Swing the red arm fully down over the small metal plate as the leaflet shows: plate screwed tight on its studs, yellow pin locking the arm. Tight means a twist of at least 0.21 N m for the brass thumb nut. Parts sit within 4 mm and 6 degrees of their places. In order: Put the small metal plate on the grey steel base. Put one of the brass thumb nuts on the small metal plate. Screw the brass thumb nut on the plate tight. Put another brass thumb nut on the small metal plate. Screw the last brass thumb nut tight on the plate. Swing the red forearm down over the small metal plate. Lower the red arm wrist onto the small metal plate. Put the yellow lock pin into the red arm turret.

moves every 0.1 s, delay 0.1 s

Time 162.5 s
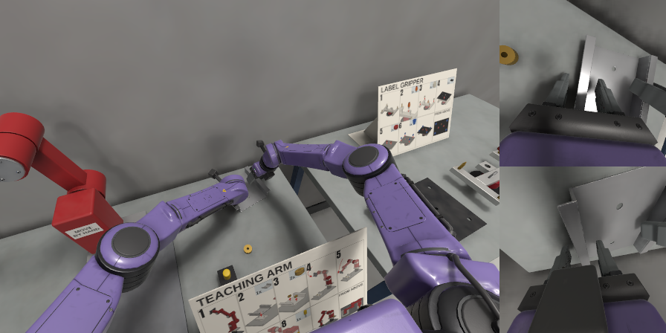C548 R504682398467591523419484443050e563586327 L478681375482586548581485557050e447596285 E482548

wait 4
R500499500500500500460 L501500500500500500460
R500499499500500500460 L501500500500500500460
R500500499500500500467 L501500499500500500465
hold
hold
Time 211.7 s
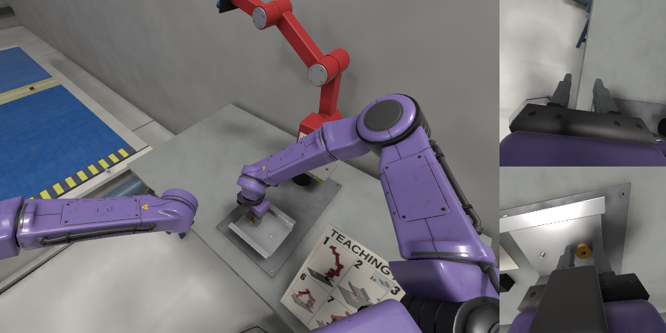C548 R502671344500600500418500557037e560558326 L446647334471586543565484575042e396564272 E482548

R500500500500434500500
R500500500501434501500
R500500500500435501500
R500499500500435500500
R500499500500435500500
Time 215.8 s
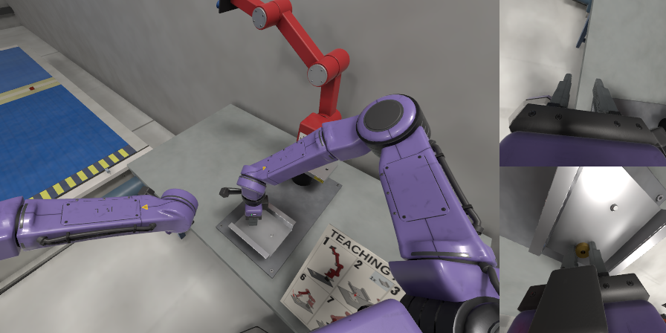C548 R502671344500600500494500400025e560558326 L446647334471586543565484575042e395564272 E482548

R500500499500566500500
R500500499500566500500e498499500
R500500499500566500500
R500500499500566500500
R500500499500566500500
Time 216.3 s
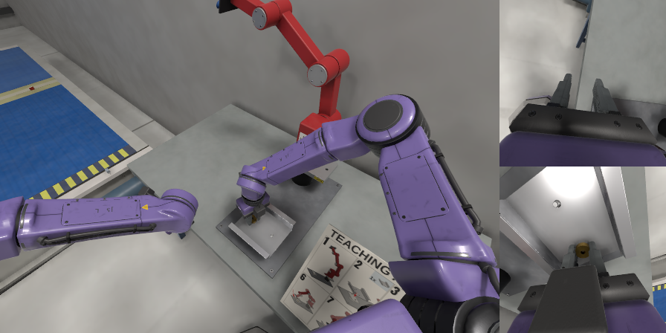C548 R502671344500600500411500455025e560558326 L446647334471586543565484575042e396564272 E482548

R500500499500565500500e498500500
R500500499500565500500
R500500499500566500500
R500500499500566500500
R500500499500566500500e497499500
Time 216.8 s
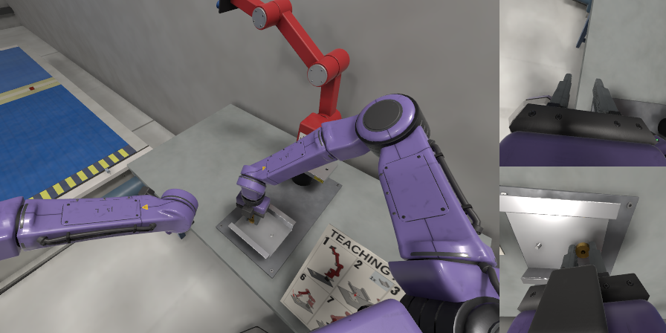C548 R502671344500600500416500554025e560558326 L446647334471586543565484575042e396564272 E482548

R500500499500566500500
R500500499500562500500
R500500499500542500500
R500500499500521500500
hold
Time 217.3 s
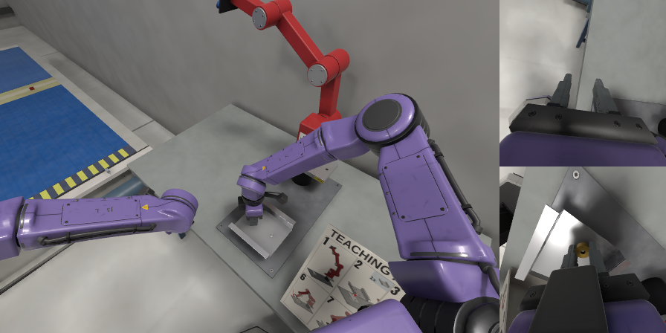C548 R502671344500600500495500600025e560558326 L446647334471586543565484575042e396564272 E482548

hold
hold
R500500499500499500512
hold
hold
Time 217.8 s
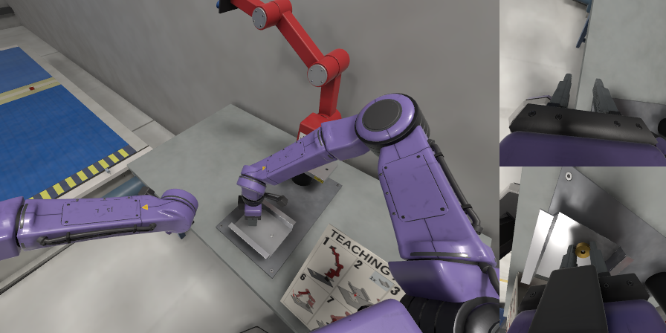C548 R502671344500600500501500600037e560558326 L446647334471586543565484575042e396564272 E482548

hold
R500500500500496500500
R500500500500478500500
R500500500500458500500
R500500500500443500500
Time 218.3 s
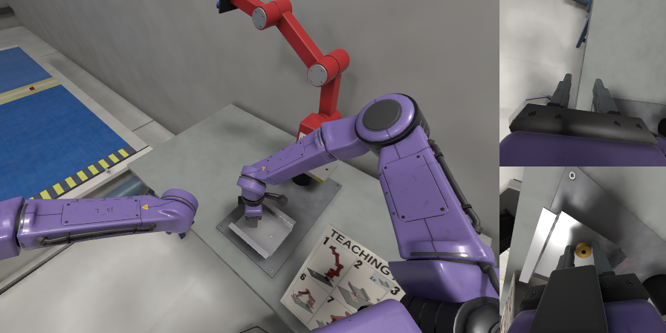C548 R502672344500600500492500600037e560558326 L446647334471586543565484575042e396564272 E482548

R500500500500439500500
R500500500500438500500
R500500500500438500500e499497499
R500499500500437501500
R500499500500437501500
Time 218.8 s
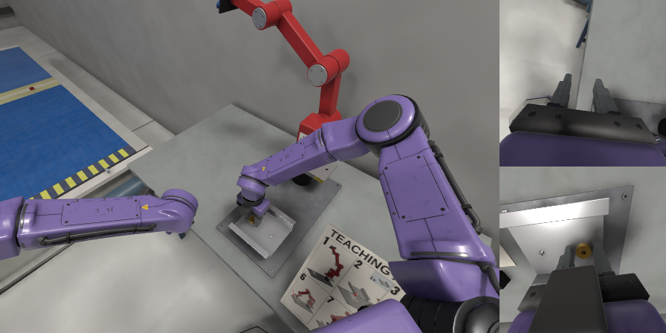C548 R502672344500600500415500553037e560558326 L446647334471586543565484575042e396564272 E482548

R500500500500437500500
R500500500500438500500
R500500500500438500500
R500500500500438500500
R500500500500438500500
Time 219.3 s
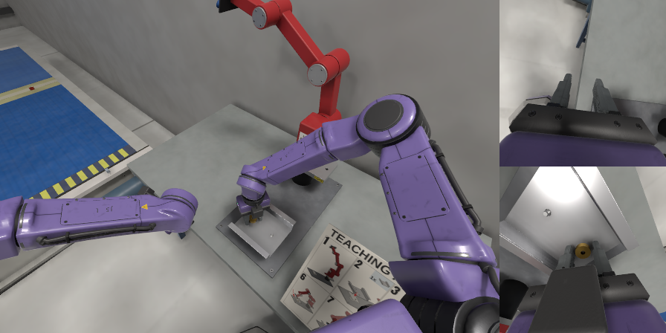C548 R502671344500600500409500457037e561558326 L446647334471586543565484575042e395564272 E482548

R500500500500438500500e498498500
R500500500500437501500
R500500500500437501500
R500500500500438500500
R500500500500438500500
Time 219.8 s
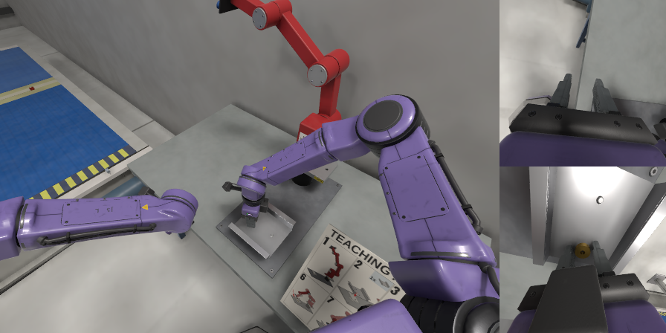C548 R502672344500600500486500401037e561559326 L446647334471586543565484575042e396564272 E482548

R500500500500438500500
R500500500500437500500
R500499500500437500500
R500499500500438500500
R500500500500438500500e497499500
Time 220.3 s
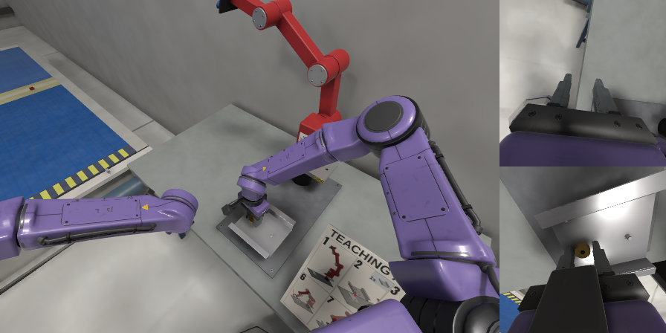C548 R502672344500600500575500434037e561559327 L446647334471586543565484575042e396564272 E482548

R500500500500441500500
R500500500500459500500
hold
hold
R500500500500500500463
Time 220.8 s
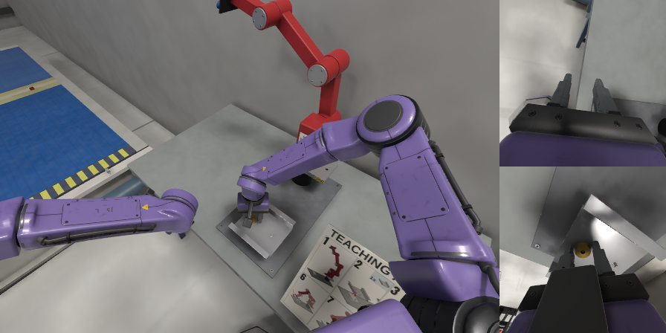C548 R502672344500600500600500503037e561559326 L446647334471586543565484575042e396564272 E482548

hold
R499500500500500500500
hold
R500500500500504500500
R500500500500522500500
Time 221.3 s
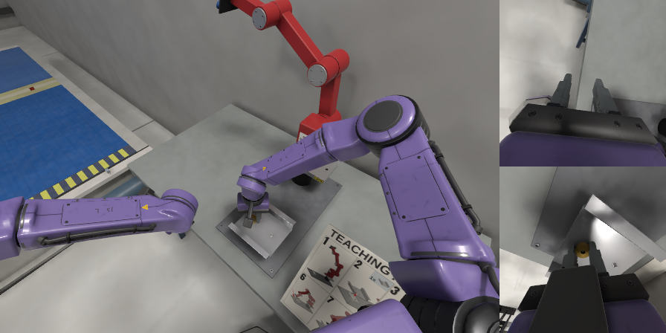C548 R502672344500600500600500503025e560559327 L446647334471586543565484575042e395564272 E482548

R500500500500543500500
R500500500500557500500
R500500500500561500500e499497499
R500500499500562500500
R500500499500562500500
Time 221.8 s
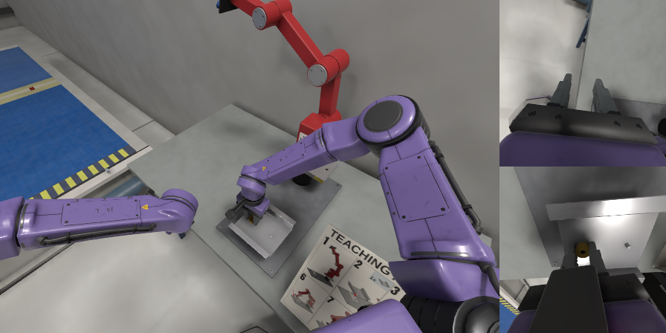C548 R502671344500600500577500436025e561559326 L446647334471586543565484575042e396564272 E482548

R500500499500562500500
R500499499500562500500
R500499499500563500500
R500499499500563500500
R500499499500563500500e499498500
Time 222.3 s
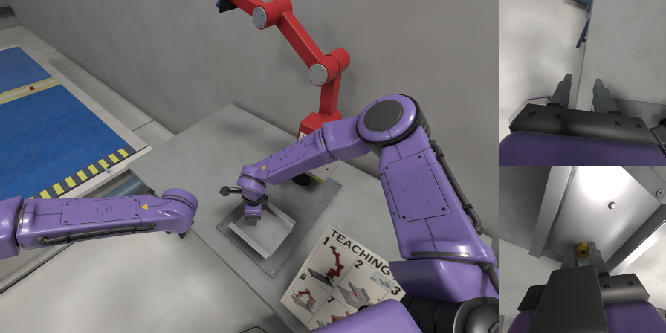C548 R502671344500600500489500401025e561558326 L446647334471586543565484575042e396564272 E482548

R500499499500562500500
R500499499500562500500
R500499499500562500500
R500499499500563500500
R500499499500563500500e499497499
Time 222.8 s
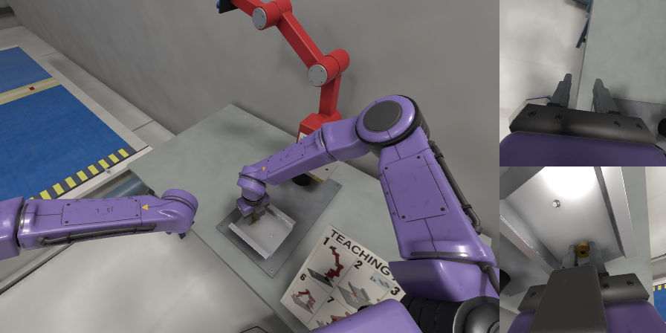C548 R502672344500600500411500455025e560559326 L446647334471586543565484575042e396564272 E482548

R500499499500563500500
R500499499500562500500
R500499499500562500500
R500499499500563500500
R500499499500564500500
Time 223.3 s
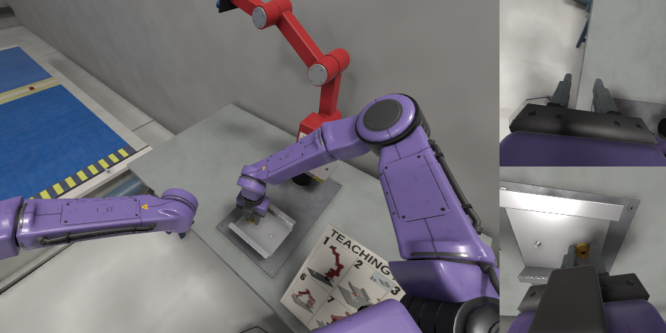C548 R502671344500600500413500549025e560558326 L446647334471586543565484575042e395564272 E482548

R500499499500564500500e498498500
R500499499500564500500
R501499499500560500500
R501500499500542500500
R501500499499521500500
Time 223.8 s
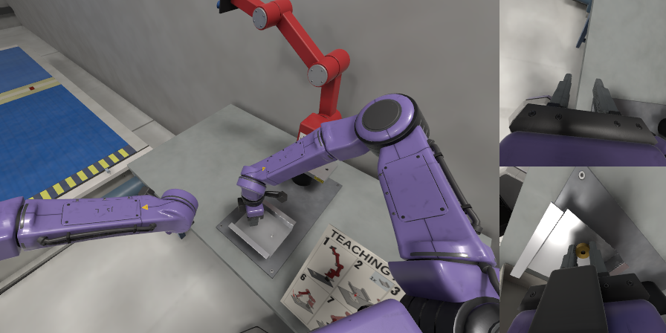C548 R502672344500600500490500599026e560558326 L446647334471586543565484575042e396564272 E482548

hold
hold
R500500499500501500500
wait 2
R500500499500501500516
hold
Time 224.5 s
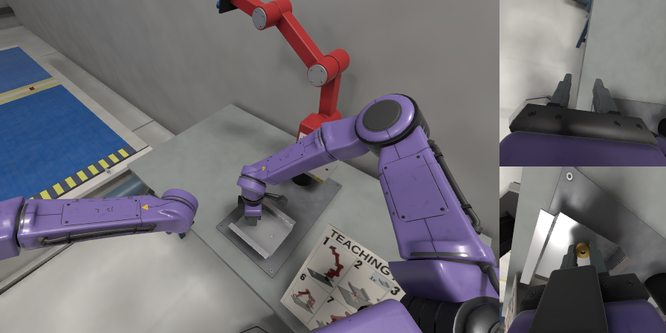C548 R502672344500600500500500600026e560558326 L446647334471586543565484575042e396564272 E482548

hold
hold
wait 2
R500492500
R501483500
R502470500500498500500
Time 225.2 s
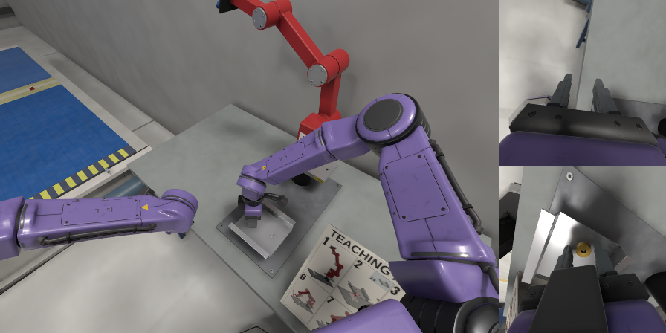C548 R502670344500600500501500600042e560558326 L446647334471586543565484575042e396564272 E482548

R506463500500494500508
R518465499500483500500
R533474498500470500500e533479487
R549487497500457500500e541485485
R559496497500448500500
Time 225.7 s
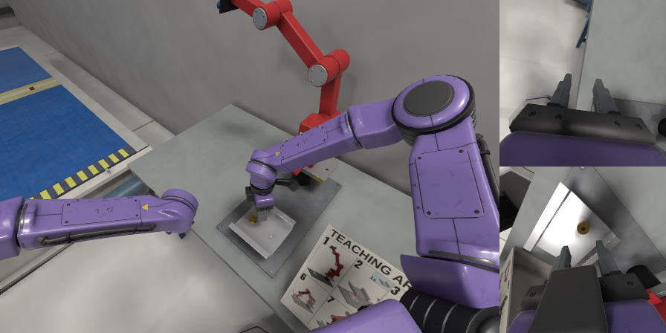C548 R510656344500600500475499597050e570549323 L446647334472586543565484575042e396564272 E482548

R564502497500442499500
R566503496500440499500
R566504496500440499500
R566503496500440499500
R566504495500440499500e541500468
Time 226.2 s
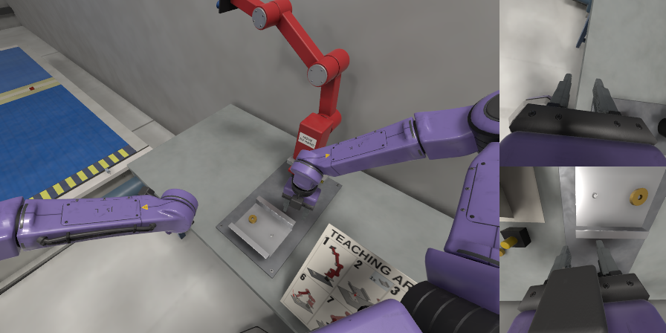C548 R539657343499600500408499540050e593546313 L446647334472586543565484575042e395564272 E482548

R565505493500440499500
R563507488500440499500
R560509481500440499500e525495467
R557513472500440499500e511483473
R554515466500440499500e492469485
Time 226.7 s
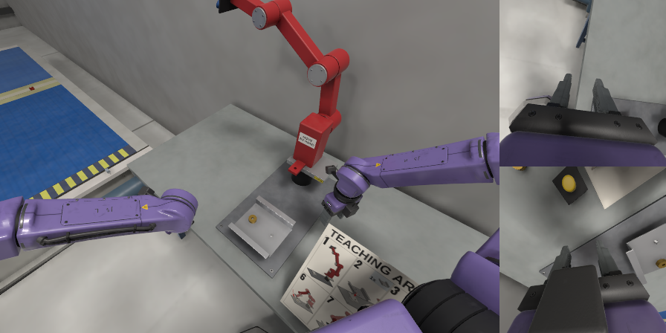C548 R567659338499600500414499449050e610546297 L446647334471586543565484575042e395564272 E482548

R554515463500440499500e478463497
R553514463500441499500e474468504
R553514464500441499500e482480503
R552516464500443499500e493493501
R545518469501450499500e502503500
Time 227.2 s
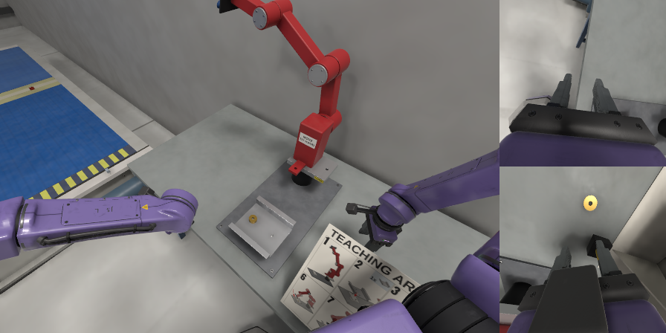C548 R592666321499600500491500400050e604533294 L446647334472586543565484575042e396564272 E482548

R536521475500460499500e509511500
R522522484500474500500e509516505
R511520492499487500500
R504515497500495500500
R501509499
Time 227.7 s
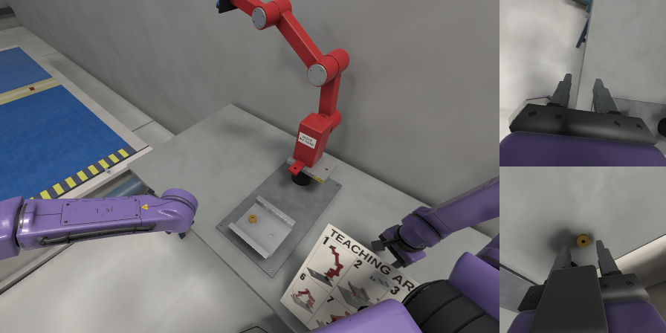C548 R604676313499600500538500407050e607538295 L446647334471586543565484575042e395564272 E482548

R500504500
hold
hold
R500502500
R500505500
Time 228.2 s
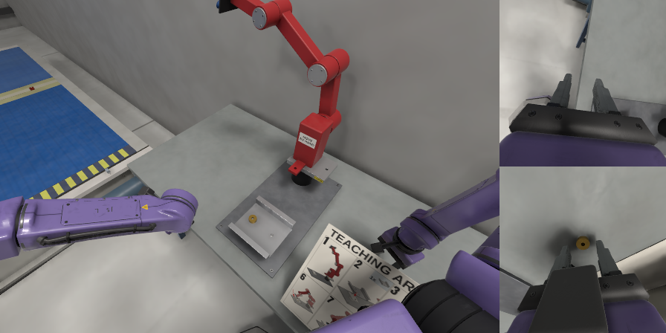C548 R604678313499600500539500408050e606540297 L446647334471586543565484575042e395564272 E482548

R500510500500500499500
R499513500
R499514500e492512516
R499512500
R500509499
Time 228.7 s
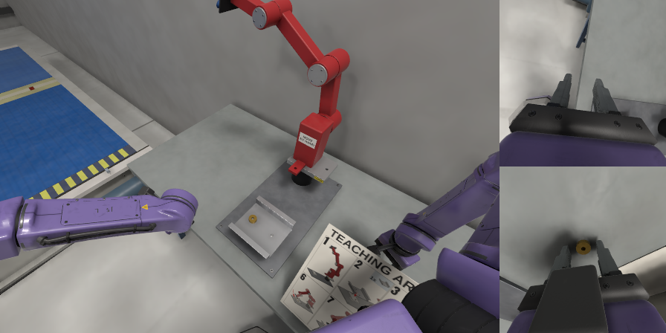C548 R604682313500600500539500408050e603543303 L446647333472586543565484575042e396564272 E482548

R501506500
hold
hold
hold
hold
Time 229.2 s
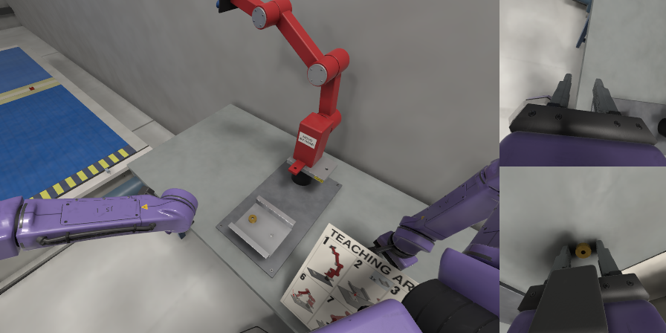C548 R604685313500600500539500408050e606546302 L446647334471586543565484575042e395564272 E482548

hold
R500500499500500500460
R500500499500500500460
R500500500500500500460
R500500500500500500474
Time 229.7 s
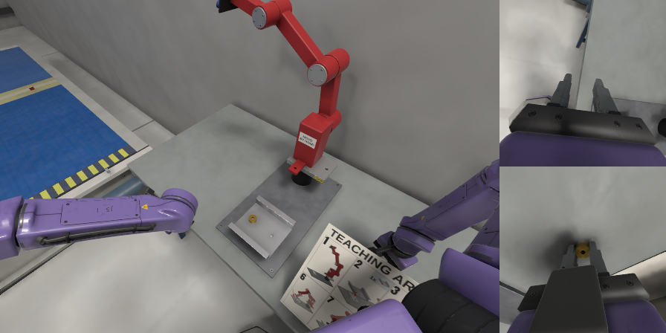C548 R604685313500600500539500408025e606546302 L446647334471586543565484575042e395564272 E482548

R500499500
R500495500
R500489501500499500500e479488513
R498478503500495500500e450479529
R494469506500490500500e434474532
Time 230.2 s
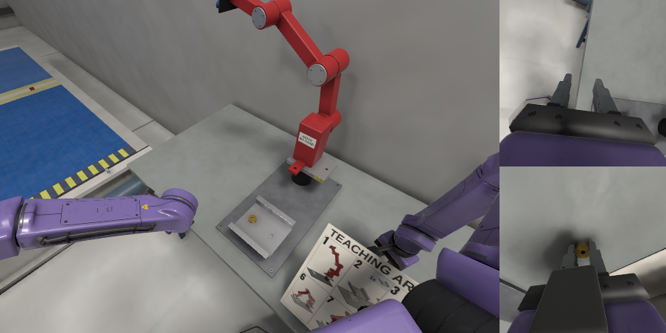C548 R604682313500600500539500408025e603545304 L446647334471586543565484575042e395564272 E482548

R482465512499482500500e426474527
R472466522499476500500
R462472533499472500500
R455477540499470500500
R451481545499469500500
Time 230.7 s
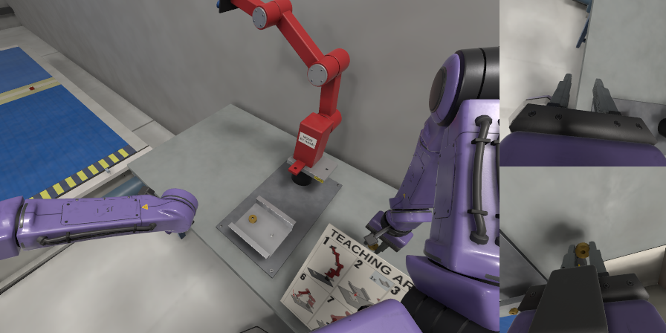C548 R593668323501600500567500426025e571534314 L446647334471586543565484575042e396564273 E482548

R449482547500469501500
R449482546500469501500e442499494
R450481546500469501500
R450481547500469500500
R449482547500470500500
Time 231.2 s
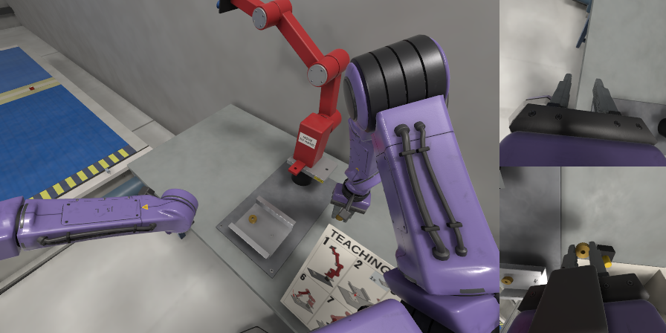C548 R570660343500600499594499466025e542533313 L446647334471586543565484575042e396564272 E482548

R450483544500470501500
R450484538500469501500e476505492
R451488521501469501500e480500490
R452493500501469500500e487493487
R453499477501470500500e496484485
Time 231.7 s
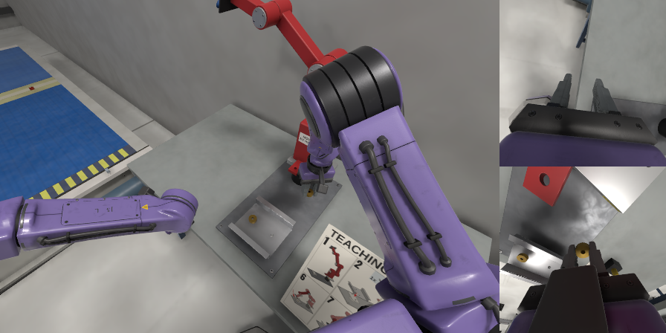C548 R547653359500600500599500515025e528534309 L446647333471586543565484575042e396564272 E482548

R453504460500470500500e498481483
R454507450500470501500e498482482
R454508448499469501500e496485483
R459509452499472501500e494491485
R466509460499477500500e491496488
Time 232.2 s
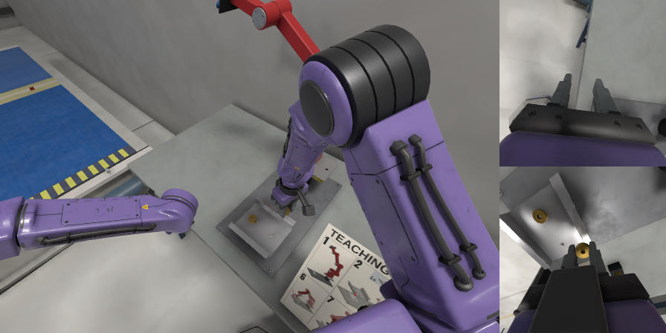C548 R526655340500600500581500559025e526527301 L446647334471586543565484575042e396564273 E482548

R477510473500485500500e492500494
R487510485500492500500e495503500
R495509493e498504504
R499506498499499501500e500504504
R500503500e500502503
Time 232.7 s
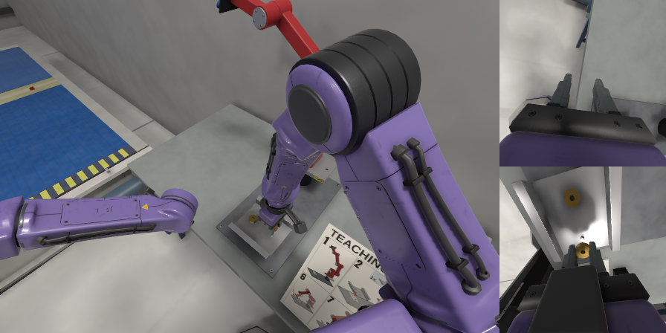C548 R518659330501600500568500573025e523527298 L446647334471586543565484575042e396564272 E482548

Re500501501
hold
hold
hold
R501502500
R501506499
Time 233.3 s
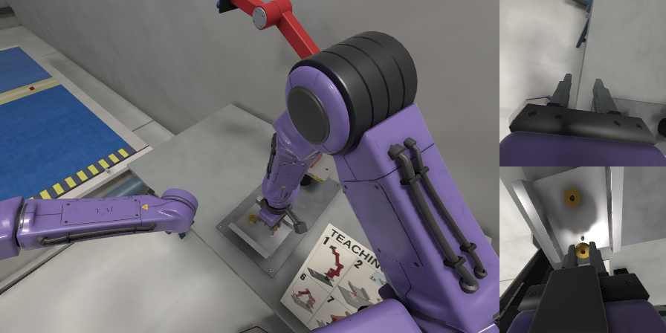C548 R518660331500600499568500573025e523527299 L446647334471586543565484575042e396564272 E482548

R500511499
R500515499
R500517500
R501517499
R500515499501500500500
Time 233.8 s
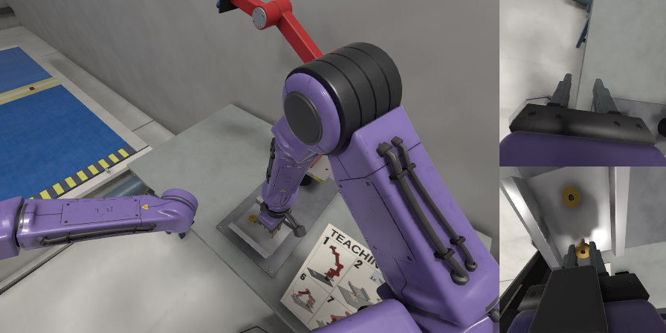C548 R518665330500600499568501573025e522531303 L446647334471586543565484575042e396564272 E482548

R500512499
R500508500
R500505500
hold
hold
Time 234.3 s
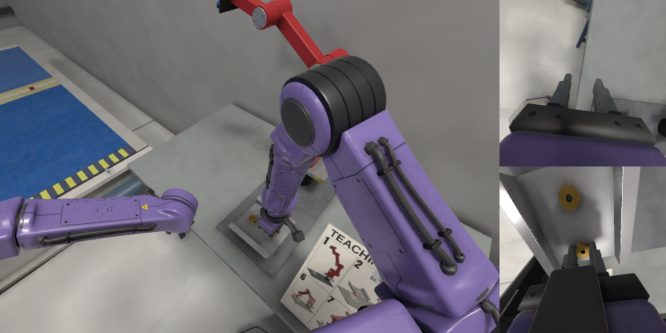C548 R518670330500600500568500573025e522535306 L446647334471586543565484575042e396564272 E482548

R501501499499523500500
R501501499499546500500
R500501499500562500500e489503494
R501501499500566500500e492503496
R501501499500566500500e497502499
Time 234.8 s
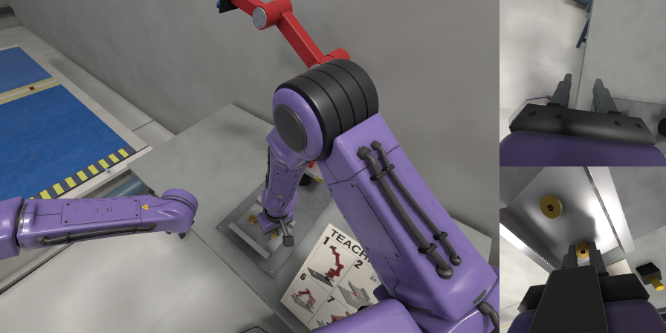C548 R518670330500600500593500537025e520535304 L446647334472586543565484575042e396564272 E482548

R501501499500566500500e500501501
R501501500500566500500e501501502
R501501499500567500500e500501501
R501501499500567500500e500501501
R501501499500567500500e500501500
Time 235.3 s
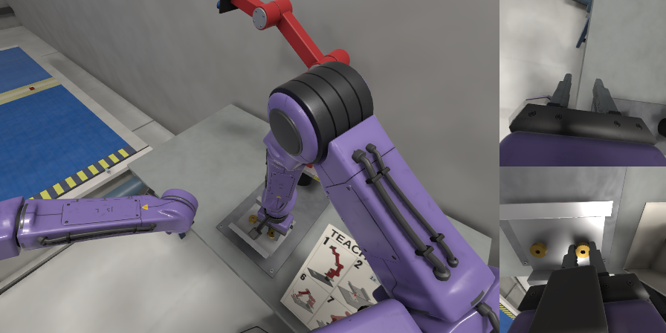C548 R518670330500600500579500438025e519536304 L446647334472586543565484575042e396564273 E482548

R501501499500567500500e501501501
R501501499500567500500e501501501
R501501499500566500500e500501501
R501501499500566500500e499501500
R501501499500566500500e499501500
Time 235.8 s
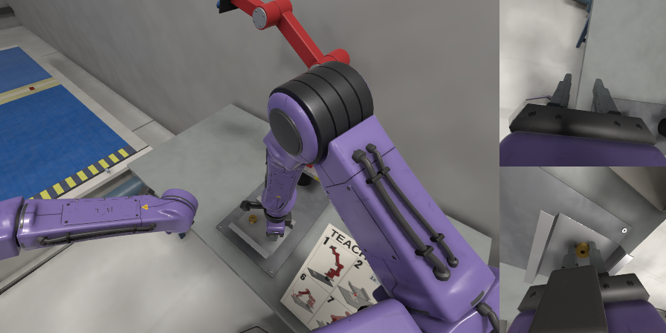C548 R518670330500600500486500401025e519536304 L446647334472586543565484575042e396564272 E482548

R501501499500567500500e498501499
R501501499500567500500e495502497
R501501499500563500500e494502497
R501501499500543500500
R501501499500522500500
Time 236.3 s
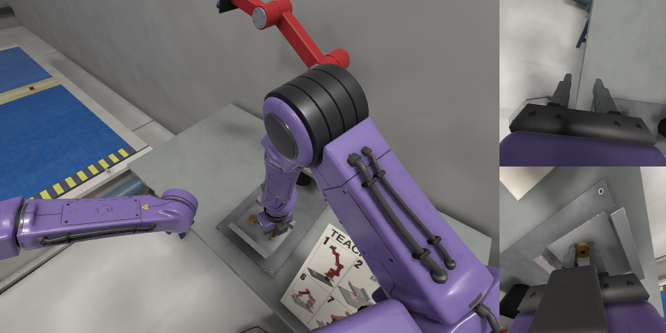C548 R518670330500600500408500461025e517536303 L446647334471586543565484575042e396564272 E482548

hold
hold
hold
R501501499500500500512
hold
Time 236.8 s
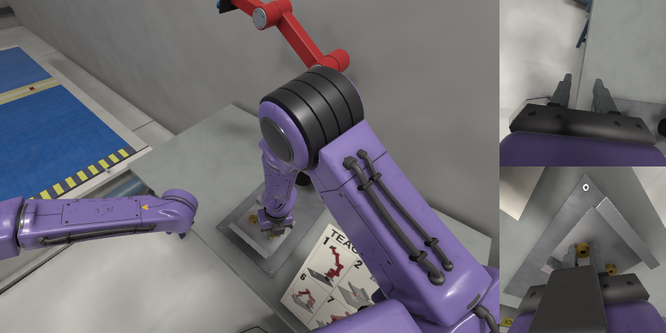C548 R518671331500600500402500479025e516537302 L446647334472586543565484575042e396564272 E482548

hold
R500500500
R500500500500487500500
R500500500500465500500
R500500500500446500500
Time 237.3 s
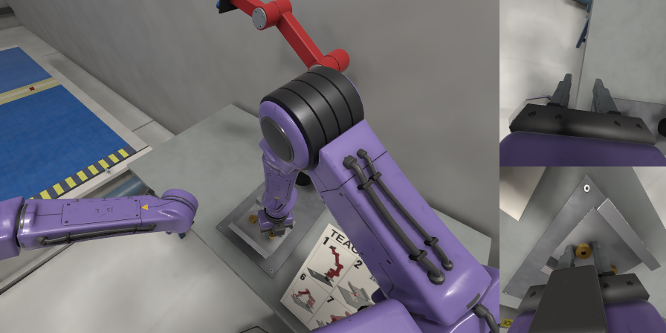C548 R518671330500600500403500475037e517537303 L446647334471586543565484575042e396564272 E482548

R500500500500437500500
R500500500500435500500
R500500500500435500500
R500500500500435500500
R500500500500435500500
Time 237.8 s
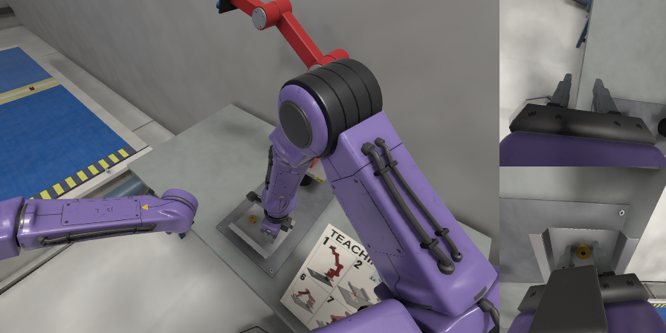C548 R518671330500600500463500407037e522536306 L446647334471586543565484575042e396564272 E482548

R500500499500435500500e516499508
R500500499499435500500
R500500500499435500500
R500499501500435500500
R500500500500435500500
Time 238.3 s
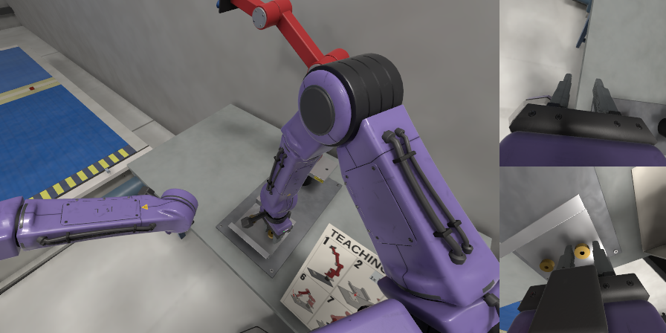C548 R518671330500600500561500421037e529535310 L446647334471586543565484575042e395564272 E482548

R500500499500435500500
R500500499500435500500
R500500500500435500500
R500500500499435500500e521503510
R500500500499435500500
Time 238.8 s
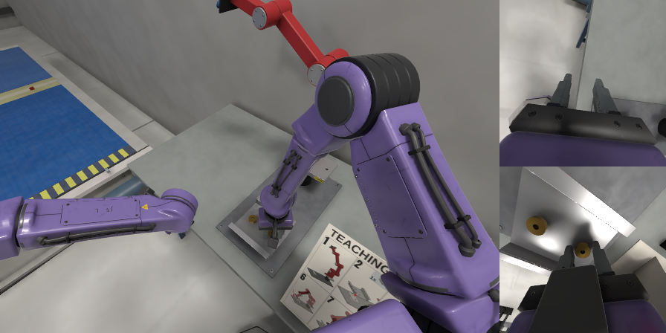C548 R518671330500600500599500513037e535535313 L446647334472586543565484575042e396564272 E482548

R500500500500435500500
R500500500500435500500e526506509
R500500500500435500500
R500500500500435500500
R500500500500435500500
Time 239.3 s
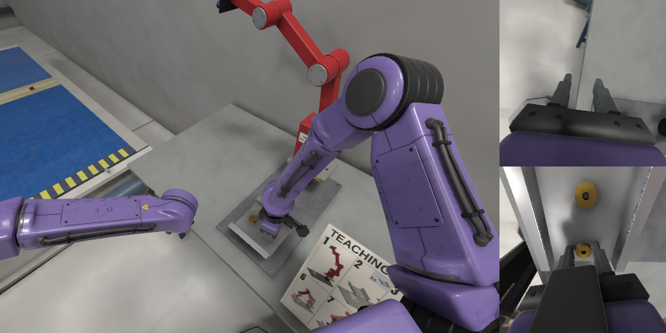C548 R518671330500600500539500592037e547538318 L446647334472586543565484575042e396564272 E482548

R500500500500435500500e532513509
R501500500500435500500
R501500501500435501500
R500500500500434500500
R500500500500434500500e523514504
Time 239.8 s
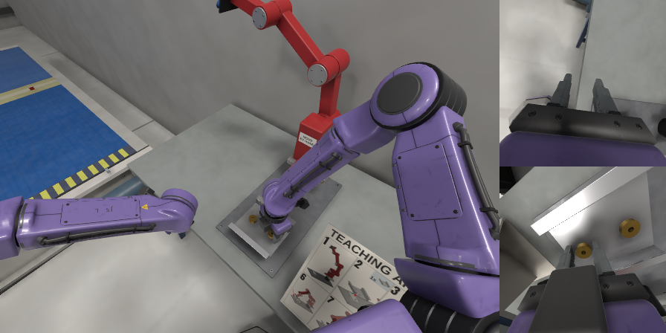C548 R518671330500600500440500580037e560544321 L446647334472586543565484575042e395564272 E482548

R499500500500447500500
R500500500500470500500
R500500500500489500500
hold
R500500500500500500463
